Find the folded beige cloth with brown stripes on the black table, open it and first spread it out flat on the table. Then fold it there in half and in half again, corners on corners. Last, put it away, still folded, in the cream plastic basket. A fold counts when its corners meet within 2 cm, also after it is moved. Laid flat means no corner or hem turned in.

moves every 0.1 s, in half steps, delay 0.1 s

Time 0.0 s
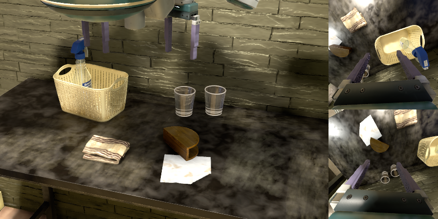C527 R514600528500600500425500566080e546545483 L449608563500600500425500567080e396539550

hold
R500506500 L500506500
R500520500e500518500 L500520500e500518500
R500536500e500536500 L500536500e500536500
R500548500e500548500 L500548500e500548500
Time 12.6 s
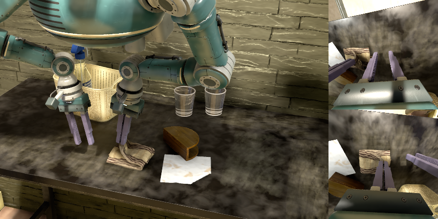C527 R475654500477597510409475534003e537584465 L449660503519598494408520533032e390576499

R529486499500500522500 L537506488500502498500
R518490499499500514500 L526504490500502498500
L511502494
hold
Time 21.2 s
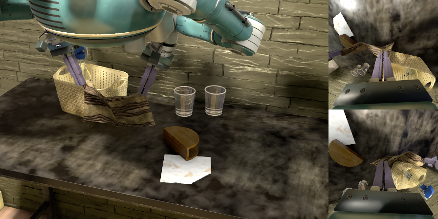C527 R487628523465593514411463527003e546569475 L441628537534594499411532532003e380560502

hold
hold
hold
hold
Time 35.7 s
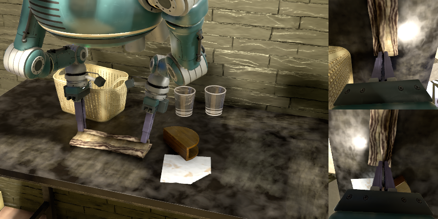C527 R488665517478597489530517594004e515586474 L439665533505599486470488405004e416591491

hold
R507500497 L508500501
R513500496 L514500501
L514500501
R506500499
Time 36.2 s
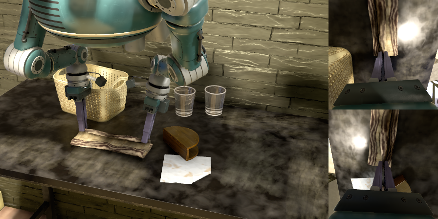C527 R490665517478597489530517594004e516586473 L441665533505599486470488405004e417592491

hold
hold
hold
L500498502502500498500
L501496506507500497500
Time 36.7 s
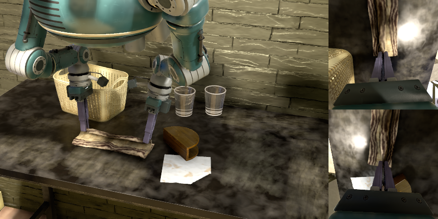C527 R490665517478597489530517594004e517586473 L441665533505599486470488405004e417592491

L501496508509500497500
R500500500500498500540 L503496509509500497536
L501498504506500499500
hold
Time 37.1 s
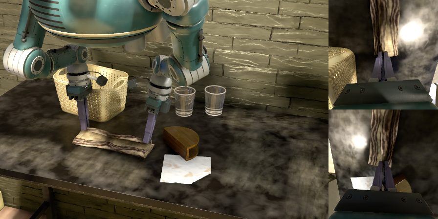C527 R490665517478597489530517594004e516586473 L441664534507599491470493405004e417591490

hold
hold
hold
hold
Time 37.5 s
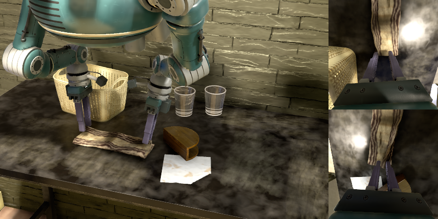C527 R490665517478597489529517594025e516586473 L441664534507599492470495405039e417591489

hold
hold
hold
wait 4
L500496500
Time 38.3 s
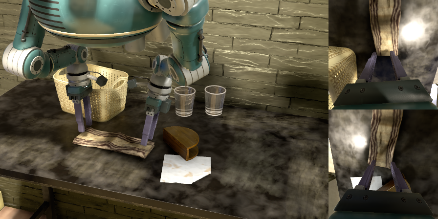C527 R490665517478597489529517594044e516586473 L441664534507599492470495405040e417591489

R500496500 L498482498502500498500
R500490500 L499470494507502497500
R500484498 L499464494509510497500
R500478498 L499470494509520497500
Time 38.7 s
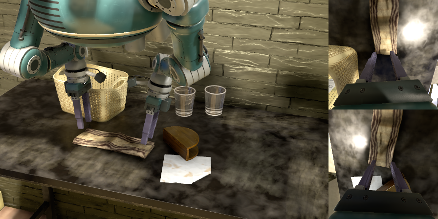C527 R490663517478597489529517594044e517586473 L441660534508600495469498405040e416590487

R502472498e517500497 L499482496507528497500
R502470498e519498495 L499496496505534497500
R507470497 L500502498502536498500
R509470494 L498504498502536498500
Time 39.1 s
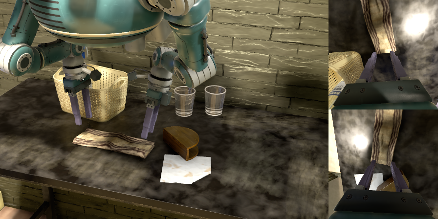C527 R490658516479597489529517594044e520587472 L441657533509600498450503413040e411587485

R517474487504500501500 L498504498502538498500
R524480482506502501500 L498502498504538499500
R531486475506502501500 L498502498504536499500
R535490474508500501500 L500504498505536497500
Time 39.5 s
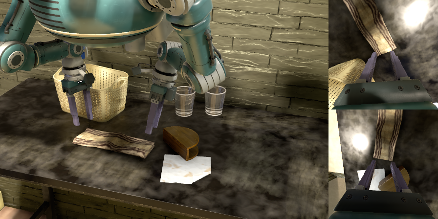C527 R495652513478597493530513594044e527588465 L441657532509600498427505432040e405585488

R538492472508500501500 L500504498502536498500
R540492471508500501500 L498504498502538498500
R538492470508500501500 L498502500502536498500
R538494472508500501500 L498502498502536498500
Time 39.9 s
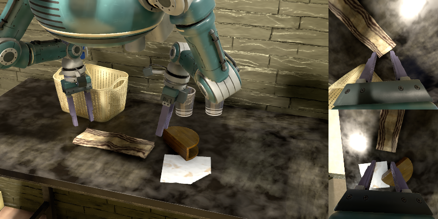C527 R502651508477597498530509595044e532589457 L441658532510599497413507451040e402584491

R538494472508500499500 L500502498505536497500
R538492472508500499500 L498504498505538497500
R538492472508500501500 L498504498504536499500
R538492472510500502500e533484451 L498504498502536498500
